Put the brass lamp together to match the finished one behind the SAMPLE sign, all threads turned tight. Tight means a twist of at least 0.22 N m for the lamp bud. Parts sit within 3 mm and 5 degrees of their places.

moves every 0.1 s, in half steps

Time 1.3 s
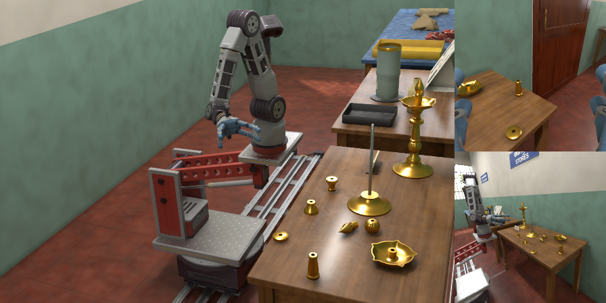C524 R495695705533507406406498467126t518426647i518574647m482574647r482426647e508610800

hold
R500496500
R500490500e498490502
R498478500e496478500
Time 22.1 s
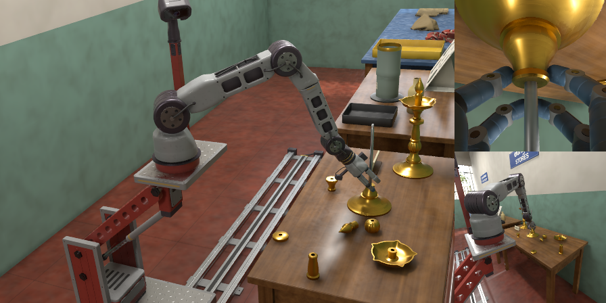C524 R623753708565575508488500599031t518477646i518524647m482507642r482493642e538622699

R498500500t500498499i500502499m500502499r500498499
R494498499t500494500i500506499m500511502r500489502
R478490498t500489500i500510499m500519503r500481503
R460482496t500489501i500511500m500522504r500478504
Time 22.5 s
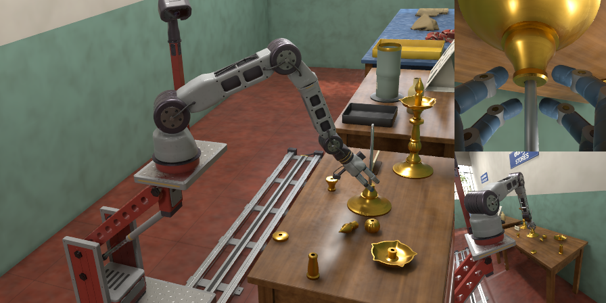C524 R620751708565575508488500599046t518469646i518531646m482520644r482480644e538620699

R440474493t500489501i500510501m500520503r500480503
R429470490500502500500t500490500i500510500m500516501r500484501
R433476480500504500500t500492500i500509500m500513501r500488501
R445488467500508502500t500496500i500505500m500508500r500492500
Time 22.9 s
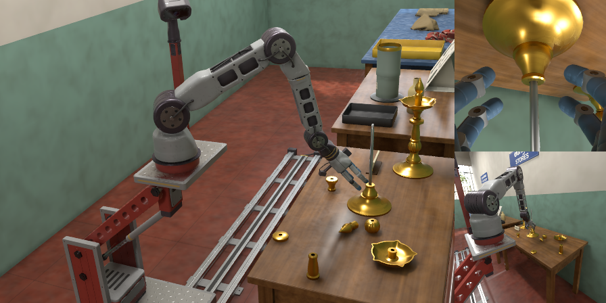C524 R607746706565575507489500599068t518458647i518542647m482539647r482462646e533610698

R453500446500512504500t500499500i500501500
R458508428499516506500
R463516416499520506500
R466518413499522506500
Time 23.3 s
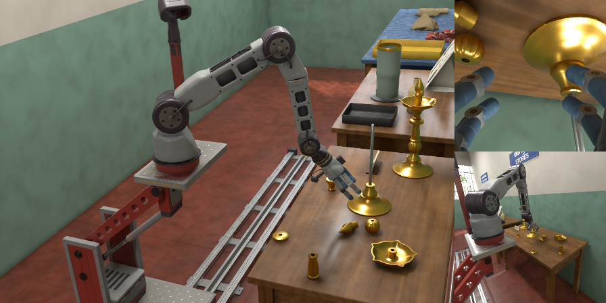C524 R598748691563578499501500600070t518457647i518543647m482543647r482457647e533608691

R470522411499522506500
R477524414499522506500
R488528427499518506500
R499528446499514506500
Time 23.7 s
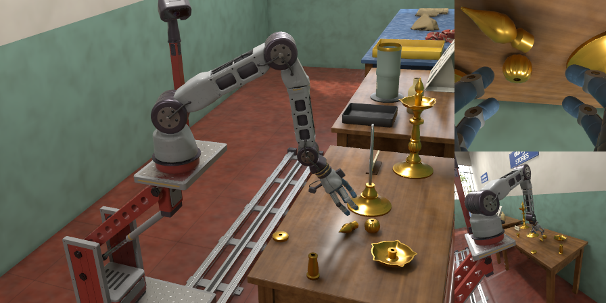C524 R593754671558580490517500599070t518457647i518543647m482543647r482457647e534611681

R511526465500510504500
R518524479
R515514491
hold
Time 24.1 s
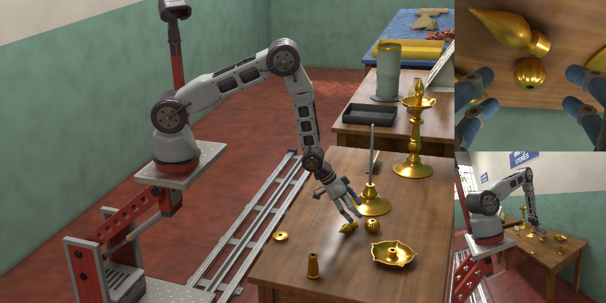C524 R595758667557581488520501598070t518457647i518543647m482543647r482457647e536615678

hold
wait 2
R512512497
R525524494502500500500
R537534489
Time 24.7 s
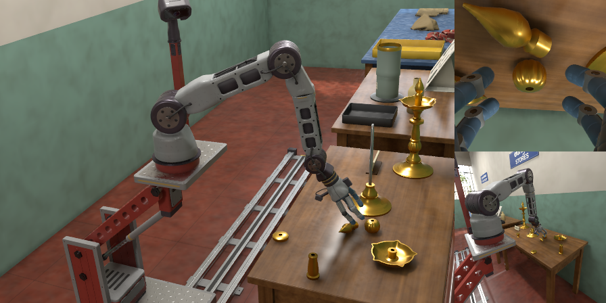C524 R598760667557581488520500598070t518457647i518543647m482543647r482457647e537618677

R547538486
R549542488
R543538490
R533528493
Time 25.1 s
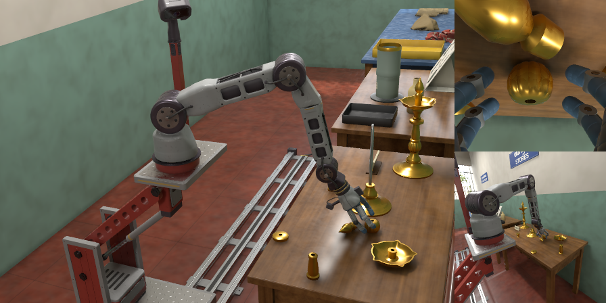C524 R608769664557581488520500598070t518457647i518543647m482543647r482457647e541629675

R525520494
R512510497
hold
hold
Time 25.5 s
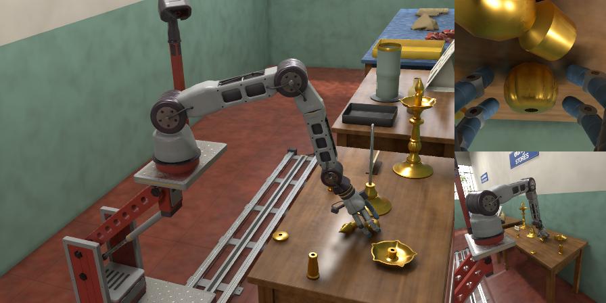C524 R611771663557581488520500598070t518457647i518543647m482543647r482457647e542632675

R502500500
Rt500502500i500498500m500498500r500502500
Rt500505500i500495500m500495500r500505500
Rt500508500i500492500m500491500r500509500
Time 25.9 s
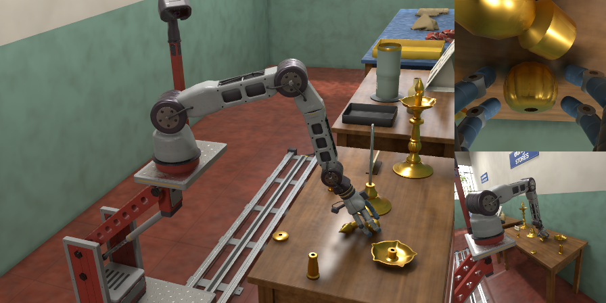C524 R611771663557581488520500598064t518460647i518540647m482540647r482460647e542632675

Rt500510500i500490500m500489500r500511500
Rt500511500i500489500m500489500r500511500
Rt500511500i500488500m500489500r500511500
Ri500492500m500493500
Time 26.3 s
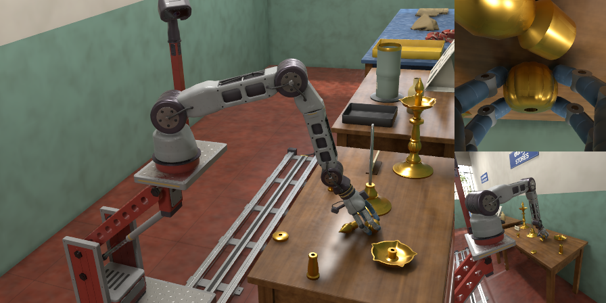C524 R611771663557581488520500598042t518472647i518530647m482527647r482473647e542632675

Rt500506498i500490498m500491498r500509498
R500500500t500516494i500476491m500480492r500520492
Rt500518493i500473490m500478491r500521491
Rt500517494i500475491m500480493r500519493
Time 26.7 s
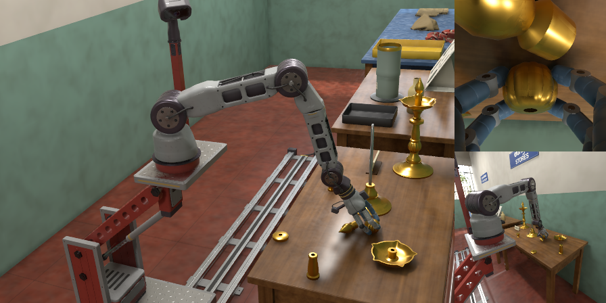C524 R611772663557581488520500598039t519473646i518528646m482523645r482477645e542632675

Rr500518494
hold
hold
R500476500
R504452502500498500500
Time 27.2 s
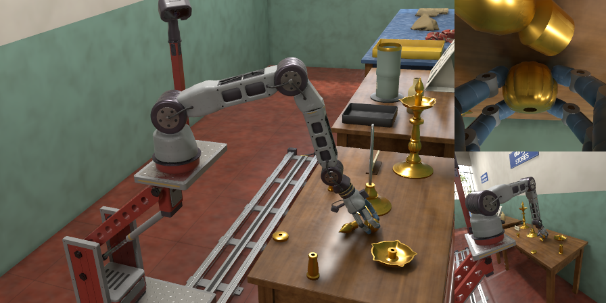C524 R611769663557581488520500598039t519473646i518528646m482523645r482478645e541631675

R518422506500494498500t499519493i500472489m500478492r500521492
R525406510502490500500t499522492i500468487m500475490r500524490
R527396514500490500500t499524491i500465485m500472488r500527488
R522396520500490500500
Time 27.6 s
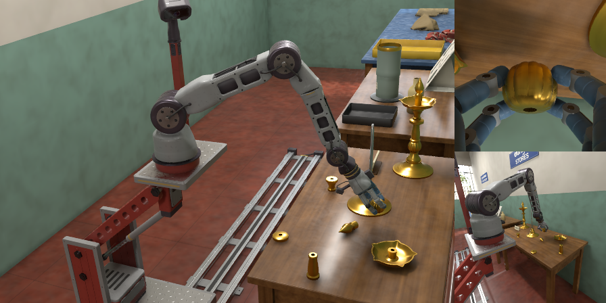C524 R616749666558581492513500599038t519473646i518528646m482522645r482478645e536617676

R514396527500492500500
R508394529500492500500
R505396531500494500500
R505396531500494500500
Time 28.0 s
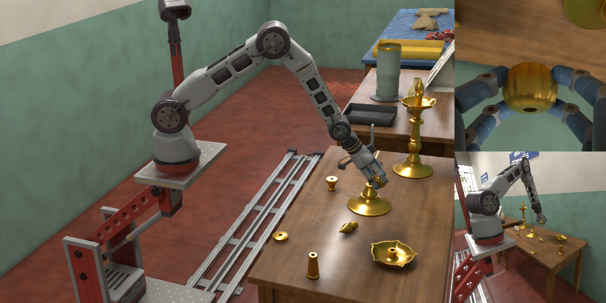C524 R618727672558581496508500600038t519473646i518528646m482522645r482478645e528601679

R505396533500494500500
R505396531500494500500
R503400532500494500500
R501400534500496500500
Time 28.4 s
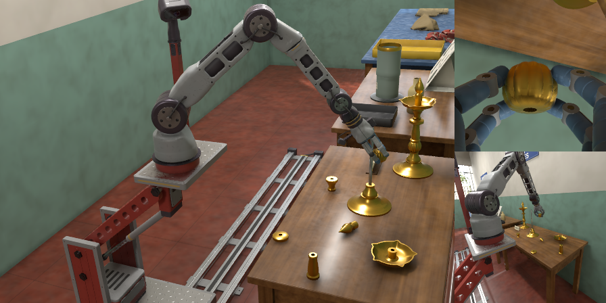C524 R619706679558581498504500600038t519473646i518528646m482522645r482478645e518588683

R503400534500494500500
R505400539500494500500
R506408545500492500500
R508418549500492500500
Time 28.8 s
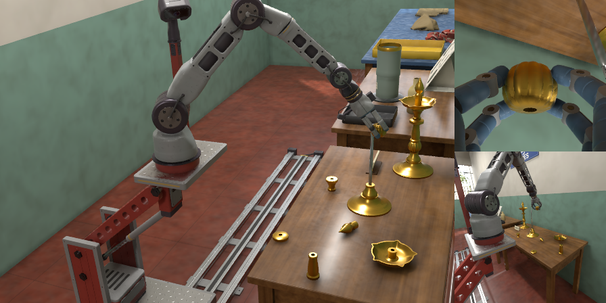C524 R620686688558581500499500600038t519473646i518528646m482522645r482478645e509578687

R508444549500492500500
R508468543500492502500
R506486525500494502500t499524490i501465484r501526489
R501492508i501465484m501473489r501526489
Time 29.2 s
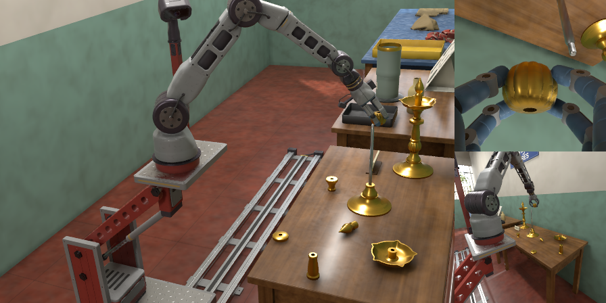C524 R621680696557582503494500600038t519473646i518528646m482522645r482478645e507576690

hold
hold
R496496522500498500500
R494496542500494498500
R493498554500492498500
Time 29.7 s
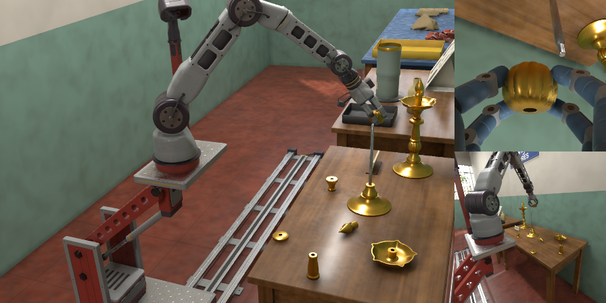C524 R621680700558582504492500600038t519473646i518528646m482522645r482478645e506576692

R494502548502492498500
R495508536
R496512518500498500500
R499514508i501465485m501473489r501526490
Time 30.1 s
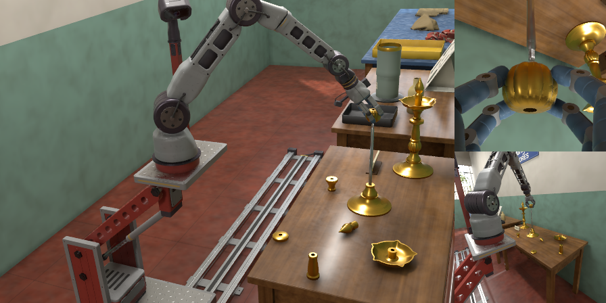C524 R620682708558581507489500599038t519473646i518528646m482522645r482478645e507577695

R500514502i501465485m501473489r501526490
R498520500i501465484m501473489r501526489
R498528500i501465484m501473489r501526489
R498534500i501465484m501473489r501526489
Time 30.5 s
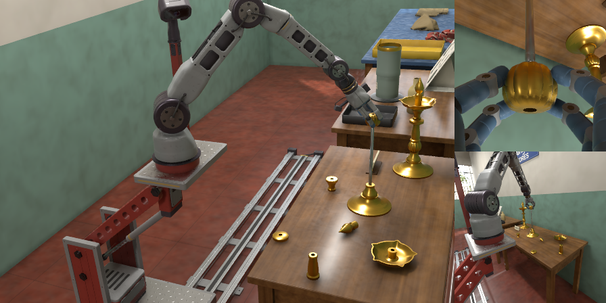C524 R620687708558581507489500599038t519473646i518528646m482522645r482478645e509579695

R500540500i501465484m501473489r501526489
R498556500i501465484m502473489r502526489
R500574500i501465484m502473489r502526489
R500586500i502465484m502473489r502526489
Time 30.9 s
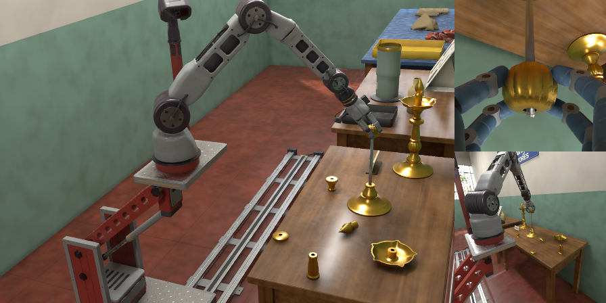C524 R620697708558581507488500599038t519473646i518528646m482522645r482478645e515585696

R498592500i502465484m502473489r502526489
R498594500i502465484m502473489r502526489
R498594500i502465484m502473489r502526489
R498594500i502465484m502473489r502526489
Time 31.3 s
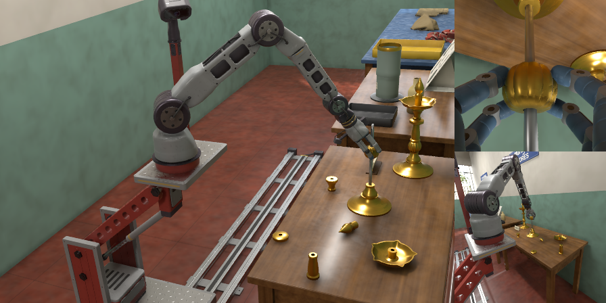C524 R620721708558581507488500599038t519473646i518528646m482522645r482478645e525596697

R498594500i502465484m502473489r502526489
R498590500i502465484m502474489r502526489
R498584500i502465484m502474489r502526489
R498566500i502465484m502474489r502526489
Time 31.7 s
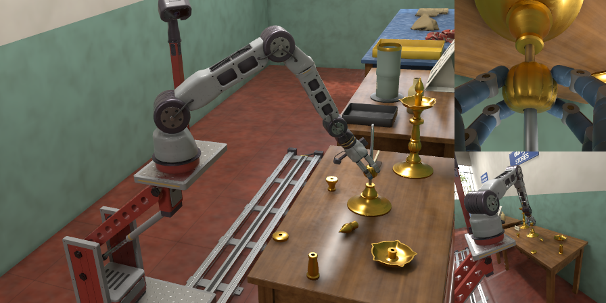C524 R620741708558581507488500599038t519473646i518528646m482522645r482478645e533611698

R498544500i502465484m502474489r502526489
R498520500i502465484m502474489r502526489
Ri502465484m502474489r502526489
Ri502465484m502473489r502526489
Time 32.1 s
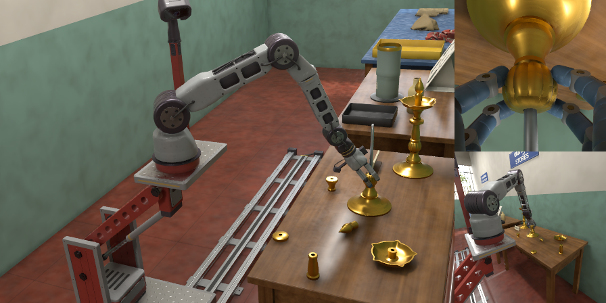C524 R620748708558581507489500599038t519473646i518528646m482522645r482478645e536616699

Ri502465484m502474489r502526489
R500500500t499518494i502473490m502480493r502520493
Rt500506498i501490497m501493498r501507498
Rt500499500i500500501m500500501r500500501
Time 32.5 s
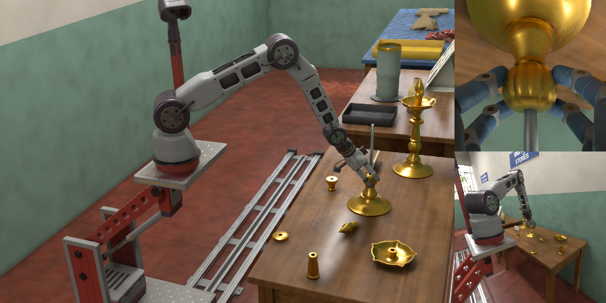C524 R620748708558581507489500599039t519473646i518528646m482523645r482478645e536616699

R500498500i500501500m500501500r500499500
hold
Rt500499500i500500499m500500499r500500499
Rt500498500i500502500m500502500r500498500
R498500500t499493500i500506500m500509500r500490500
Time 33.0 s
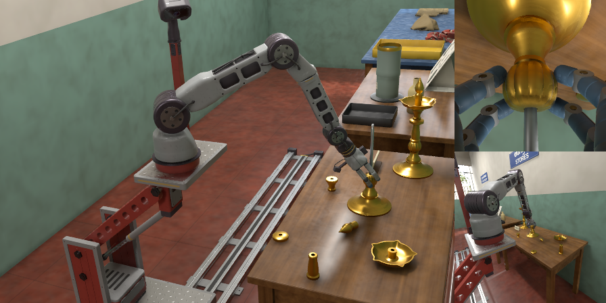C524 R620748708558581507489500599046t519470646i518532646m482526646r482475646e536616699

R492498499t499488500i500510500m500513500r500483500
R476490498t499488500i500511500m500514500r500484500
R456480496m500511501r500489501
R438472493t500498501m500506501r500495501
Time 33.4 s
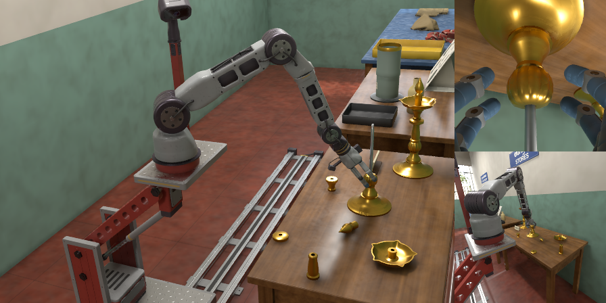C524 R615745708558581507489500599069t518457646i518542646m482540646r482459646e534611698

R427470486i500501500
R425474467500506500500
R428482448502512500500
R432490430502516500500
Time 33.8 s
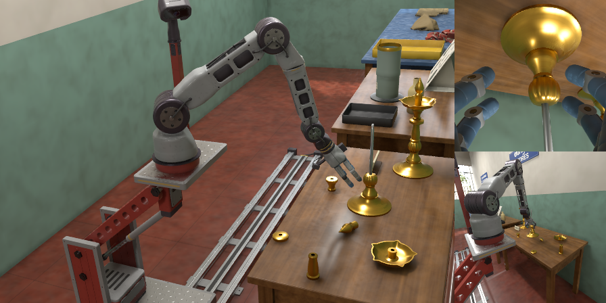C524 R597740699559581504494499600069t518457647i518543646m482542647r482457647e528601695

R433496420502518500500
R433498416500518500500
R435496416500518498500
R435496416500518498500
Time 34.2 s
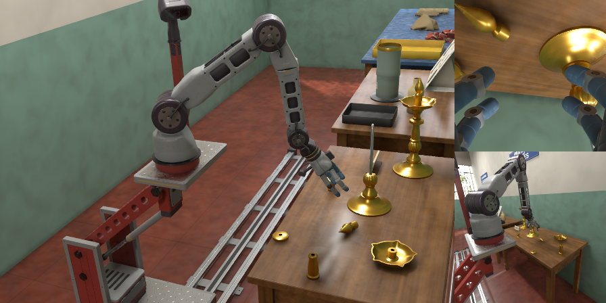C524 R583739680560580497508498600069t519457647i518543646m482542647r482457647e526596685

R435498414500518498500
R437498414498520498500
R437500414498520498500
R435500416498520500500
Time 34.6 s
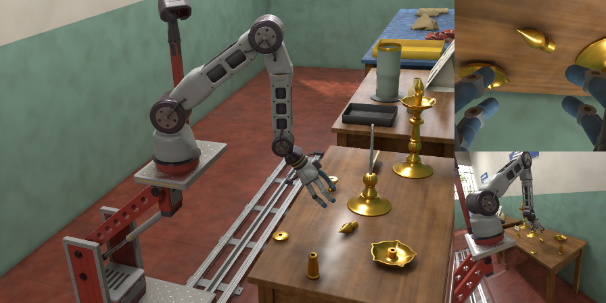C524 R569738661560579488522498598069t519457647i518543646m482542647r482457647e523595673

R435500416498520500500
R435498416498520498500
R435500414498522498500
R435500416498522498500
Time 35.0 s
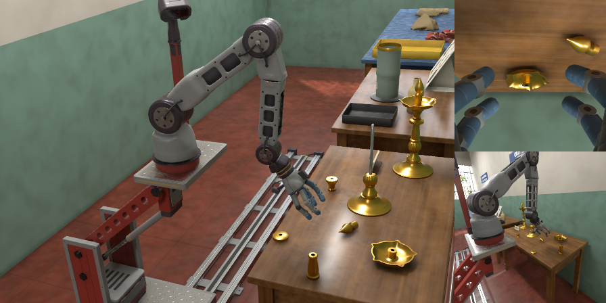C524 R555738643558578478537499593069t519457647i518543646m482542647r482457647e519594659

R437502416496522498500
R437502414496522498500
R441504415498524498500
R447506417498524498500
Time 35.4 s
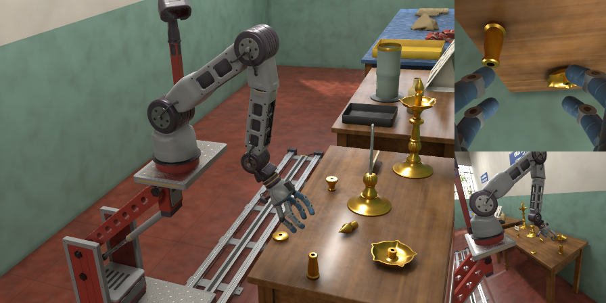C524 R541739624555577467552499586069t519457647i518543646m482542647r482457647e513596643

R459510422498522498500
R479516440498516498500
R497520462498510500500
R504514480
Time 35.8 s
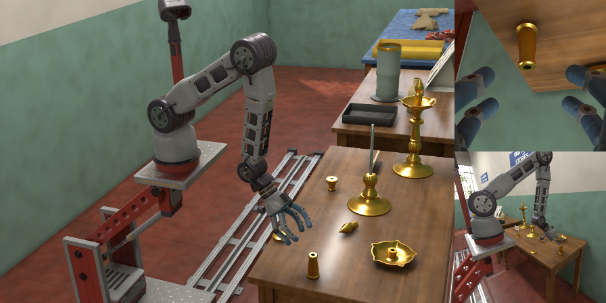C524 R538742612552576461560500580069t519457647i518543646m482542647r482457647e510600633

hold
hold
hold
hold
R515516489t500501500i500498501m500498500r500502500
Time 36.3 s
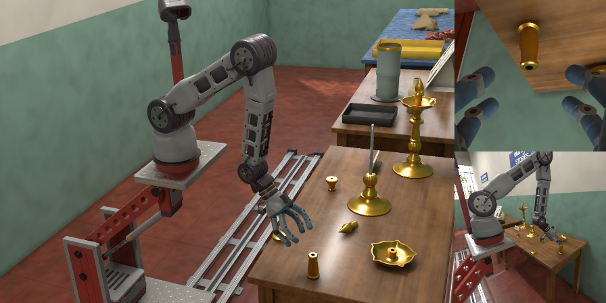C524 R538742612552576461560500580069t519457647i518543646m482542647r482457647e510600633

R530534475t500505500i500495501m500495500r500505500
R543548464t500508500i500491500m500492500r500508500
R548550462t500510500i500490500m500495500r500510500
R543546468t500505500i500495500m500495500r500505500
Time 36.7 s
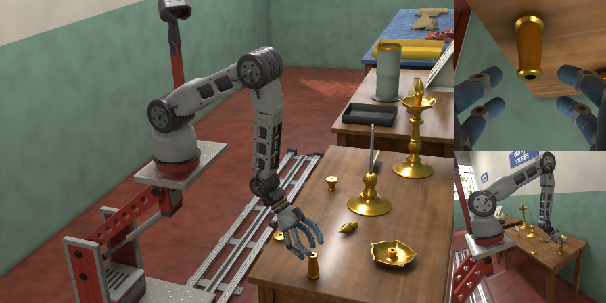C524 R547753604552576461560500580051t518467647i518534647m482536647r482465647e514609630

R530532477t500504500i500496500m500495500r500505500
R515516487t500506498i500492498m500491498r500508498
Rt500501500i500498500m500499500r500501500
Rt500499500m500499500r500500501
Rm500501501r500498501
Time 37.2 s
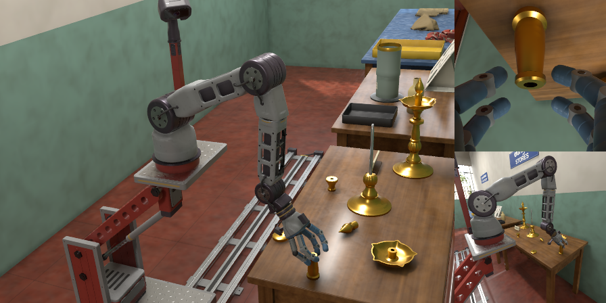C524 R550756602552576461560500580043t518470646i518529646m482530646r482470646e516614628

Rt500502500i500498500m500499500r500502500
R500500502t500506500i500494500m500495500r500506500
R500500502498500498500t500509500i500491500m500492500r500509500
R500500502t500510500i500489500m500490500r500511500
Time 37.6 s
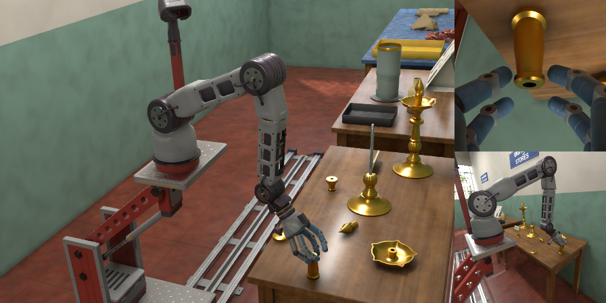C524 R550756602553575460560500580031t518477647i518524647m482525647r482476647e516614628

Rt500511500i500489500m500489500r500511500
Rt500511500i500489500m500488500r500511500
Rt500499500i500499500m500495500r500506500
Rm500495500r500505500
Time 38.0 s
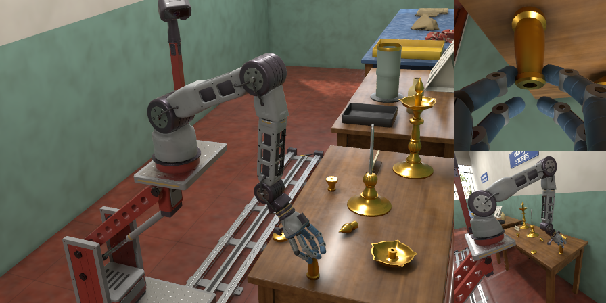C524 R550756602553575460560500580021t519481648i518519648m482515647r482486647e516614628

Rt500509497i500489496m500494498r500507497
Rt500521492i500475490m500480491r500520490
Rt500529487i500463480m500470482r500530481
Rt500529485i500459476m500473482r500527482
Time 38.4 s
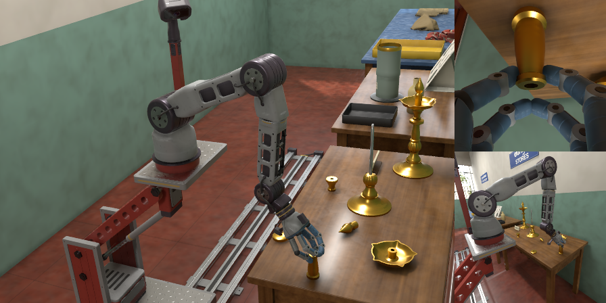C524 R550756602553575460560500580018t519484647i518518647m482506643r482496643e516614628

Rt500527486
Rm500475484r500525484
Rt500521491i500467484m500482490r500518490
Rt500514495i500476491m500491496r500509496
Rt499513495i500477491m500492497r500508497
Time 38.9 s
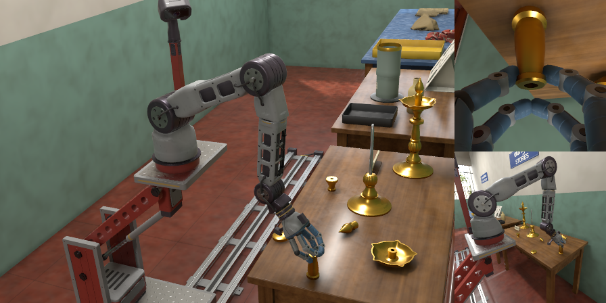C524 R550756602553575460560500580018t519484647i518518648m482506643r482495643e516614628

R500496500
R502480502
R506458505500498500500t500515494i500475489m500490495r500510495
R518442520500494500500t500518493i500472487m500486493r500514493
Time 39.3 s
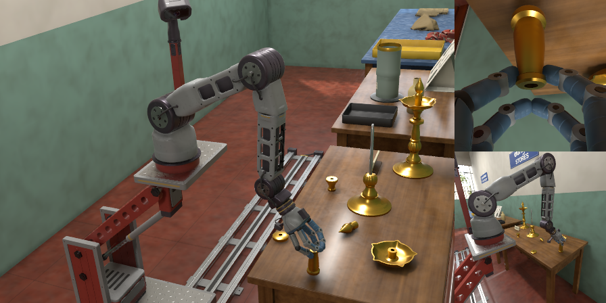C524 R551752602553575460560500580019t518484647i518518648m482507644r482495643e515610630

R531434537500490500500t500520491i500468484m500483490r500517490
R546434552500484500500t500523489i500465481m500480488r500520488
R553440561502482502500t500525488i500463479m500477486r500522486
R558446565502482502500t500527486i500460476m500475484r500525484
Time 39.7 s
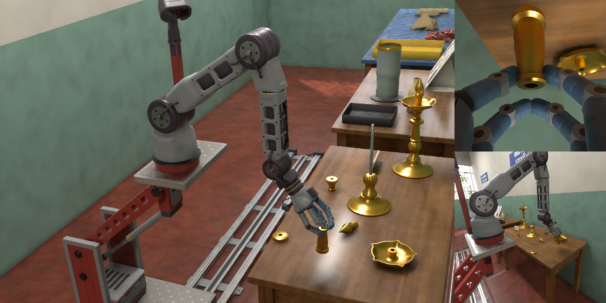C524 R562737615557576467550500587018t519484647i518518647m482506643r482496643e514598641

R558444565500484500500
R556446565500484498500i500460477
R556446565500482500500
R556448567500482500500
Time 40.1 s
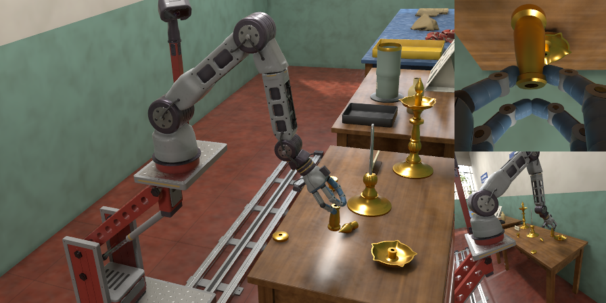C524 R573727627560575473540500592017t519485647i518518648m482506643r482496643e513589654

R556448567500484500500
R558450567502484500500
R556448569502484500500
R556448569500484500500
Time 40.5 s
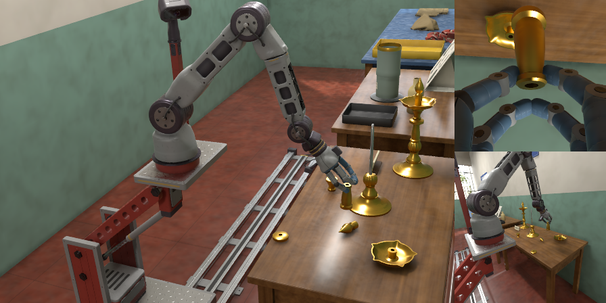C524 R587715645563575482527500596017t519485647i518518648m482506643r482496643e511582665

R556448569500484500500
R556448567500486500500
R556448569500486500500
R554450569500486500500
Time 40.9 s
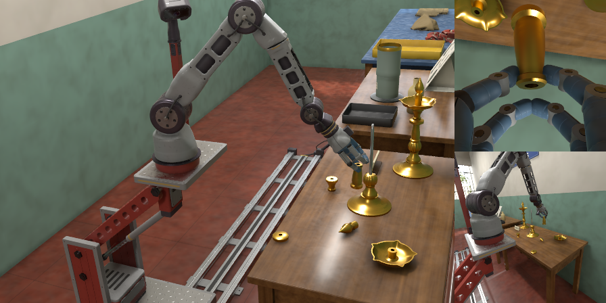C524 R599705660565575489517500599017t519485647i518518648m482506643r482496643e508578675

R554448569502486500500
R554446571502486500500
R554448571500486500500
R554448571500486500500
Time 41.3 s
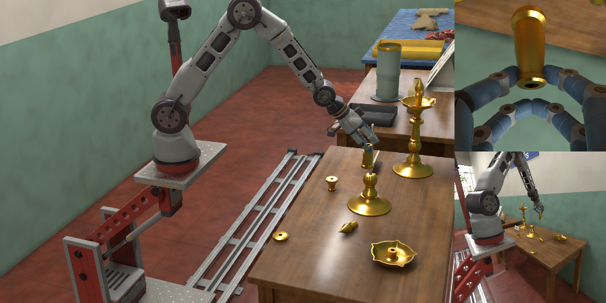C524 R611694675565575496507500600017t519485647i518518648m482506643r482496643e507577682

R554448571500488500500
R550450571500488498500
R544454566500490498500
R535462553502494500500
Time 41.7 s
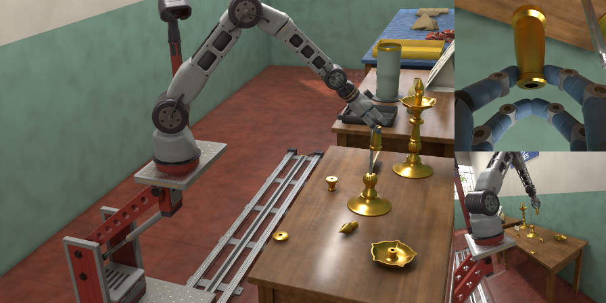C524 R622684689566575501499500600017t519485647i518518648m482506643r482496643e507577687

R525472538502496500500
R512486519
hold
hold
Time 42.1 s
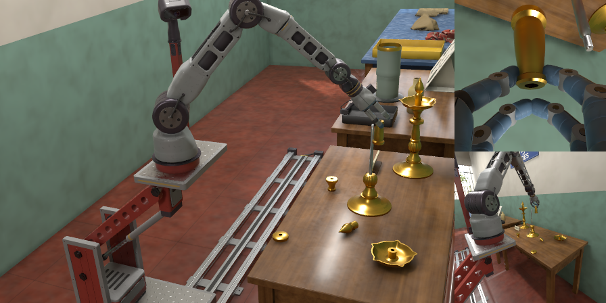C524 R624682693566575502498499600017t519485647i518518648m482506643r482496643e508577689

R498496500
hold
Rt499526487i501460476m500474484
R500486504
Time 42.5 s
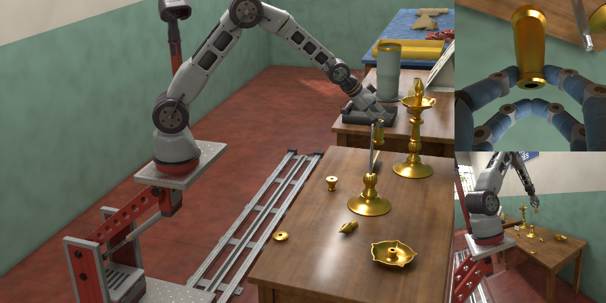C524 R624681693566575502498499600017t518485647i518518647m482506643r482496643e508577689

R499464508
R496442518500496500500
R495428530500494500500
R496432544498492500500
